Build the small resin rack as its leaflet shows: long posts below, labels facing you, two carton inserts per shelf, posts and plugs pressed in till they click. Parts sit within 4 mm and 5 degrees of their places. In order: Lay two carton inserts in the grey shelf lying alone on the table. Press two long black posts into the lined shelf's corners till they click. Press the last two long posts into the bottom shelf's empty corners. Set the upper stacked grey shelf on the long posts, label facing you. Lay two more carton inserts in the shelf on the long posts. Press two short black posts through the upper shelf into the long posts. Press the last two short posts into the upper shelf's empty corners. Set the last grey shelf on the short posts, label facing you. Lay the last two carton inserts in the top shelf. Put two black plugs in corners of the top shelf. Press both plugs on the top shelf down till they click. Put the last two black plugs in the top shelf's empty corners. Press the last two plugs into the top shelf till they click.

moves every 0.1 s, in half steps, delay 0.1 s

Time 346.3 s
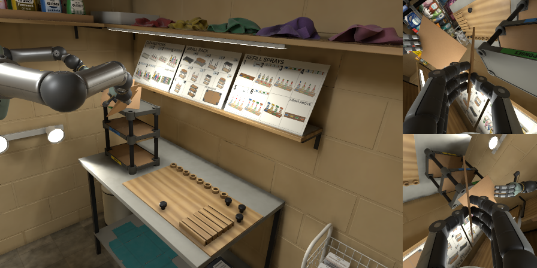C521 R415576552473550582421439512000t500491644i523507647m500507646r477507646e419538416 L376579619581548466498560580000t500508645i523491646m500492646r477493646e244548627

hold
hold
hold
hold
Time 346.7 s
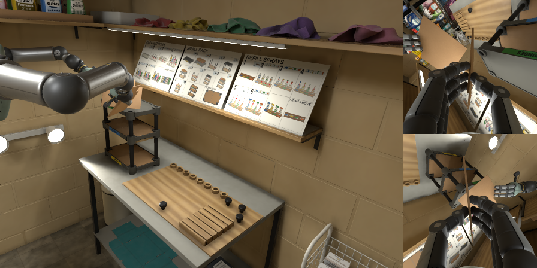C521 R416577551473550582422439512000t500491644i523507647m500507646r477507646e419538416 L378579617581548466498560580000t500508645i523491646m500492646r477494646e244548627

hold
hold
hold
hold
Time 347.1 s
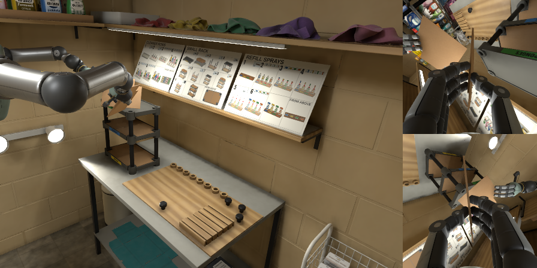C521 R416576551473550582421439512000t500491644i523507647m500507646r477507646e419538416 L377579618581548466498560580000t500508645i523491646m500492646r477494646e244548627

R493502519502510510500 L488502514489490499500
R488506546503524521500 L478506534479478498500
R481512569505534530500 L470510550470468498500
R478514583507540535500 L468510560462462495500
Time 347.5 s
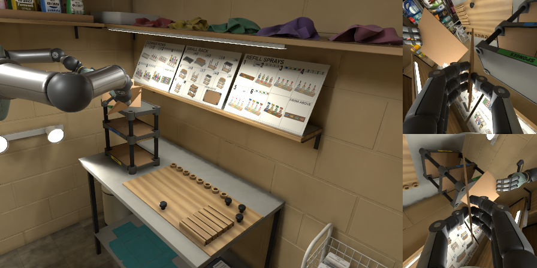C521 R415578558478547586430431519000t500491644i523507647m500507646r477507646e421538419 L375580623585544470490568573000t500508645i523492646m500492646r477494646e240550626

R477516589509542540500 L466512563458460494500
R477516589511542541500 L469512561458460494500
R477518589512540542500e533512599 L473514558460462491500
R475520590515538541500e527518610 L476518553459464488500t500488495i500508497r500508496
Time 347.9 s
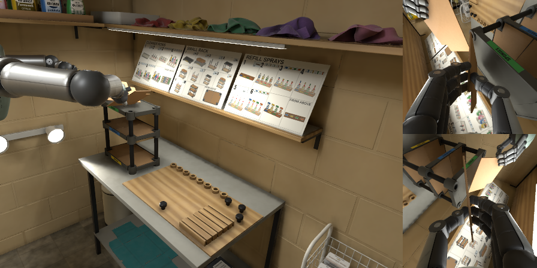C521 R411581578493537593462413532000t500491644i523507647m500507646r477507646e428539434 L368582637593534485475587542000t500509645i523493645m500492646r477496645e230555622

R470522590516534539500 L479520550460466486500t500490495i500506497m500508496r500506496
R467524591516532539500 L483520547461470485500t500489495i500507497m500509496r500507496
R469522592519532539500 L484520546462470483500t500490495m500508496r500506496
R471522588520530537500 L486520542463472484500t500491496i500505498m500507496r500505497e496520491
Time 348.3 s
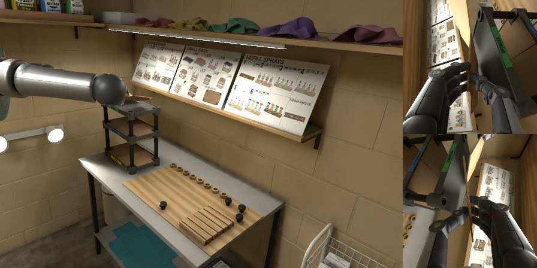C521 R406586599508526596498404526000t500491644i523507647m500507646r477507646e432545458 L365587649598522499478597507000t500509645i523493645m500492646r477496645e224561619

R474520574517526533500 L488518532469476486500t500490495i500506498m500508496r500506497
R480512553512518524500 L493512523478482491500t500488495i500507498m500509496r500507497
R487508525507510513500 L496506512489490495500t500487494i500507497r500508496
R496500507 Lt500489495i500505498r500508496
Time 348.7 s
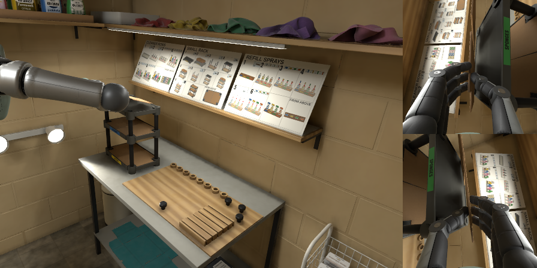C521 R401590614519519596523404515000t500491644i523507647m500507646r477507646e430556479 L362590657598515511487598483000t500509645i523494645m500492646r477496645e223564617

Lt500492497i500504499m500507497r500505498
L501498494500500500500
hold
Lt500491496
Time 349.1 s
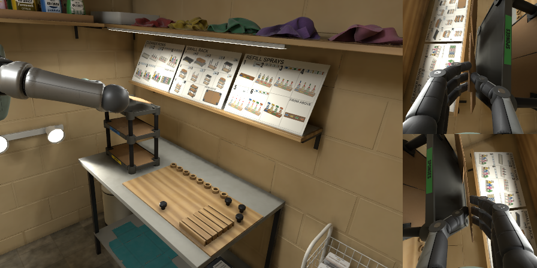C521 R401591614520519596523404514000t500491644i523507647m500507646r477507646e429557481 L363590657598514511488598483000t500509645i523494645m500492646r477496645e223565617

R500498496 L499496497
L500496496
hold
R500498496
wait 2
R483508503500506500500 L502508496498502499500
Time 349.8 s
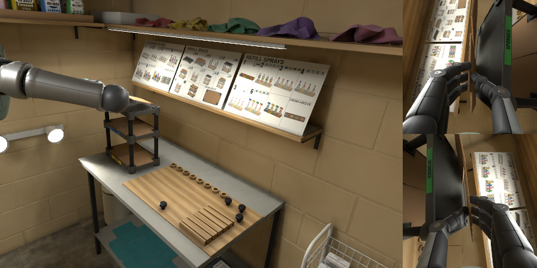C521 R401591614520519596523404514000t500491644i523507647m500507646r477507646e429557480 L363590657598514511488598483000t500509645i523494646m500492646r477496645e223565617

R469520509497512501500e486518542 L504520493497504501500
R474528507491506500500e489508535 L501526494499504511500
R486530502485500499500i500490495 L499528497502504519500
R496526496478496500500 L499522497504506527500t500489495i500504498m500508496
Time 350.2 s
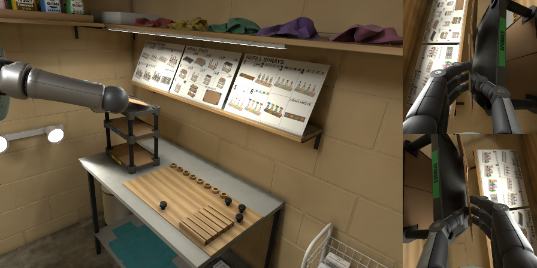C521 R397595616524522595524404516000t500491644i523507647m500507646r477507646e427560486 L363594656598517509485597482000t500509645i523494645m500492646r477495645e224566617

R499524493470494501500 L500520496505508534500t500487494r500507497
R501524494466494501500 L500520496505506538500t500485493i500504498m500509496
R498526495467496499500 L498524495505506538500m500508496
R497528496465496498500t500513494i500492497m500491496e492478538 L497524496508506538500i500505498
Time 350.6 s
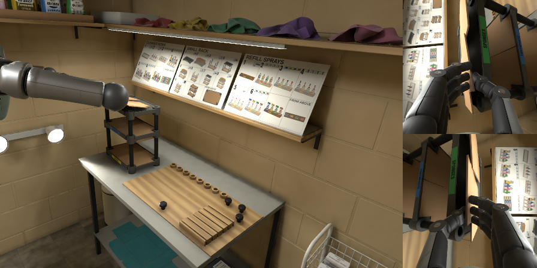C521 R396601615521540589523409536000t500490645i523506646m500506646r477507646e428557487 L363600655592538506463592487000t500510646i523494645m500493645r477495645e227561620

R496528498467496499500e489476544 L497524496507504535500
R499516497479498498500 L497514496503502524500
R498506495491500500500i500494498r500491496 L499508497m500506497
R500504496
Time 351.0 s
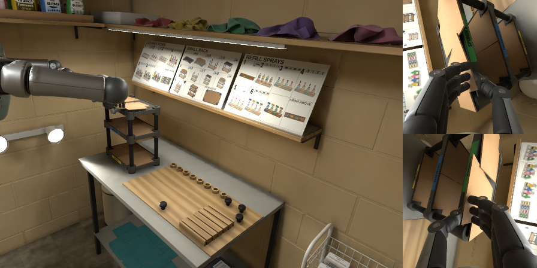C521 R395606615520556580520418553002t500487646i523505646m500506646r477508646e426553494 L362604655582557505444582492001t500513647i523493645m500493645r477494645e233558623

hold
Rt500513494i500496498m500494497r500493497 Lt500486493i500504498m500505498r500506498
Rt500504498i500499499m500498499r500498499 Lt500495498i500501499m500502499r500502499
Rt500499500i500501500m500501500r500501500 Lt500501500i500499500m500499500r500499500
